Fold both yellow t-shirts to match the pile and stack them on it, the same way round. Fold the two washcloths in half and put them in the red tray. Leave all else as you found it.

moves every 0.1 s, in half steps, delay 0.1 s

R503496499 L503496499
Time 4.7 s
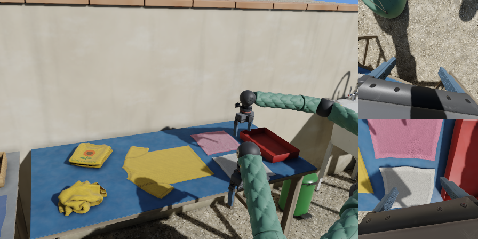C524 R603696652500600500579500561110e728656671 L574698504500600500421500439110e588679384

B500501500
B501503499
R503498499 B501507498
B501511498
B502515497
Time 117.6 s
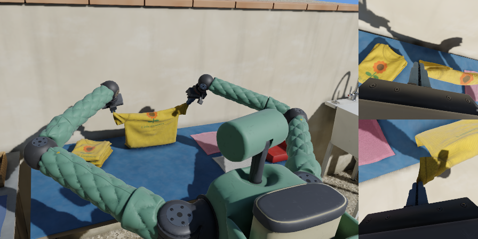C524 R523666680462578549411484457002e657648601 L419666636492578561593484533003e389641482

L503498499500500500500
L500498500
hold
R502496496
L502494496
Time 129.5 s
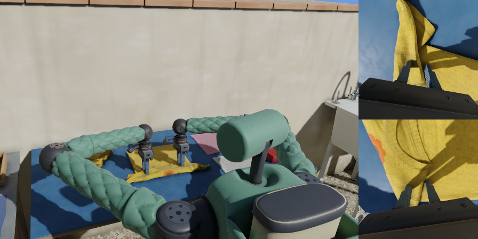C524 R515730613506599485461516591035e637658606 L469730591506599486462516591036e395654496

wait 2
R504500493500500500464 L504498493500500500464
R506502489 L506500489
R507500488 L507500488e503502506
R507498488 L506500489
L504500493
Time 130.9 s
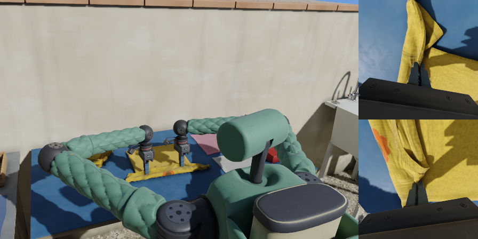C524 R516731611506599485461516591003e638659606 L470731589506599486462516591004e394654495

R506466489 L506468489
R509454482502500501500 L508458484502500501500
R514450474505500503500 L511454474505500503500
R515456467507500504500 L515458467507500504500
R518464462510500503500e518482496 L517462464509500505500e492482482
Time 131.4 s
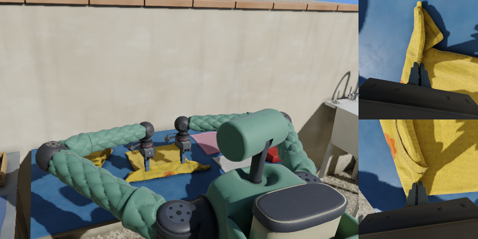C524 R518723608506599487461514591003e641655605 L471723586505599487462514591004e393651492

R519470460513500505500e519482494 L518470462511500506500e492484482
R521476457517500507500e523484494 L520478458515500506500e491488479
R522482455518500509500e526488494 L520482458519500508500
R523484453518500509500e526490494 L519486456520500509500
R521490452519500508500 L522490455520500509500
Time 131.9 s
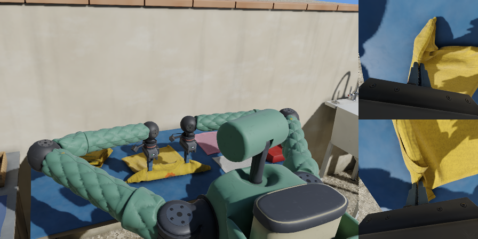C524 R523716597500600500461500592003e648649603 L475717576500600500461500592004e390645485

R522496455520500509500 L521494457520500509500
R521500452520500509500 L522500455520500509500
R523504453520500509500 L522504455520500509500
R523508453520500509500 L520508454520500509500
R521512457522500510500 L518514458520500509500e496508491
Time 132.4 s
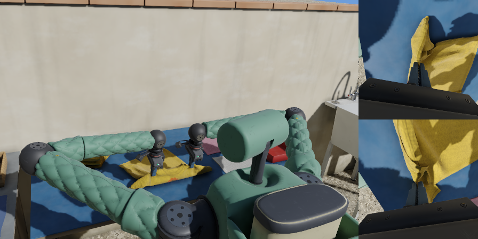C524 R528716585493598518462481590003e654647602 L481716565493598518462480590004e387644478

R520518458522500510500 L519518460522500510500e499508497
R518526462522500510500 L517524464522500510500
R515532467520500509500 L515532467522500510500
R512538473517500507500e488524505 L513536475517500507500
R509540480513500505500e490526506 L509536482512500507500
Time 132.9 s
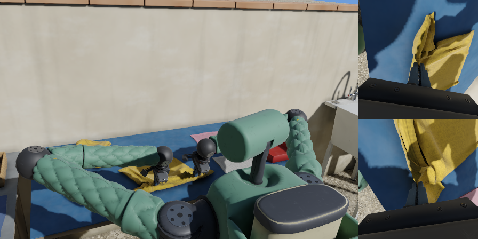C524 R533722575484592537464460584003e656650602 L485722555485592537464460584004e385647476

R507532488509500505500e494524503 L507530488509500505500
R504520493505500503500 L504518493
R502508496 L502506496502500501500
hold
R503498499
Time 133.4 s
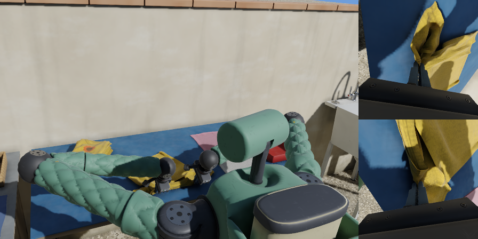C524 R534729572482588543465453581003e654654602 L486729552482588543466453581004e385652477

R503496499
hold
hold
hold
R501496498500500500533 L501496498500500500532
R501494498
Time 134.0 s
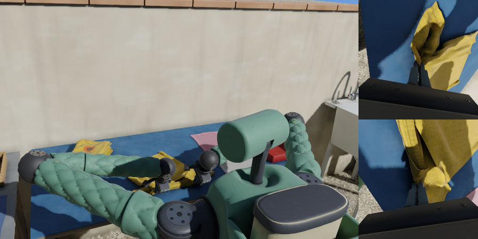C524 R534729572482588543465453581003e654654602 L486729552482588543466453581004e385652477

R501492498 L501494498
R501490498 L501490498
R501482498498502499500 L502480496498498499500
R502470496492506498500 L502470496493494496500
R502450496483510498500 L500448496487490491500e498470490
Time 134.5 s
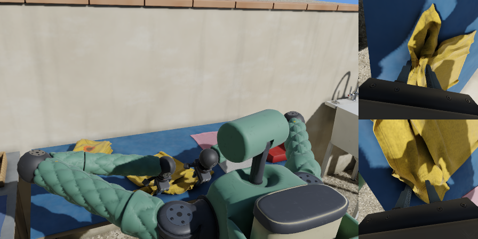C524 R534726572483589542466454582036e654653602 L486726552482589542464454582036e385651477

R502436496479514498500 L497434496482486486500e500464487
R499440502480516499500 L495442497485478485500e497470485
R494458508482520500500 L489458503490470485500e501488494
R488472518487520500500 L484472509492466489500e497498496
R480474530488520501500 L477474517492466489500e497498496
